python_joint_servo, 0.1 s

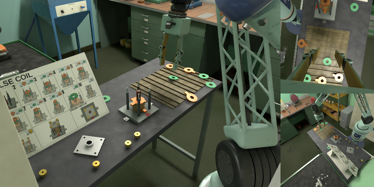R joints 50 30 98 9 58 -134, 526 -530 133, 3 17 -99, 98 -19 -1, 74. Torso joints 15. Base. Camera 57 509 693, 44 -71 -55, -85 -53 0
arm.servo_j([0.879, 0.532, 1.716, 0.151, 1.014, -2.341])
arm.gripper.move(0.074)
torso.move(0.015)
base.move(0.000, 0.000, 0.000)

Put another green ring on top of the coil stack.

arm.servo_j([0.920, 0.617, 1.656, 0.158, 1.003, -2.389])
